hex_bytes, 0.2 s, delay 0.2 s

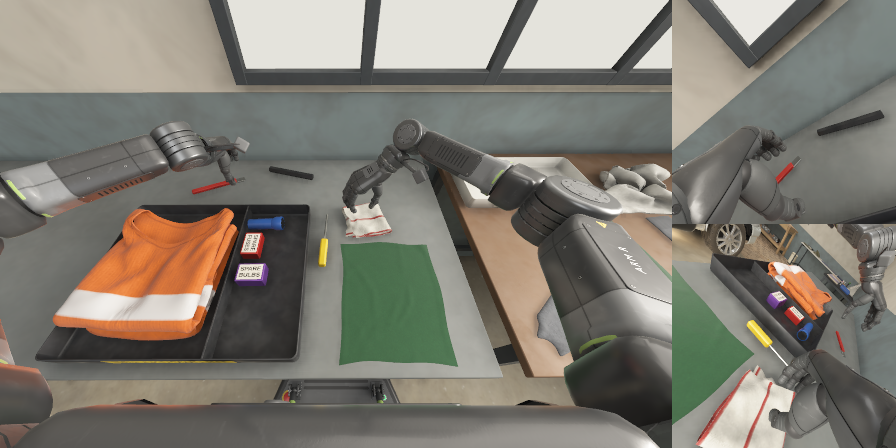R 78 489 431, 0 100 -1, -97 0 -22, 37, tips 15 21 124, 21 73 125, 4 73 126, -13 73 122, -28 74 109. L -292 415 506, -3 98 21, 14 21 -97, 71, tips 15 -4 124, 21 -90 125, 4 -90 125, -13 -90 122, -28 -92 108. Base. Head 0 50. Camera 562, 0 80 60, 100 0 0

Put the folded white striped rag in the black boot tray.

7FB8028058008008009E48008008008008008008008008008008008008008008007FE801805800800800437800800800800800800800800800800800800800800800800800800800800
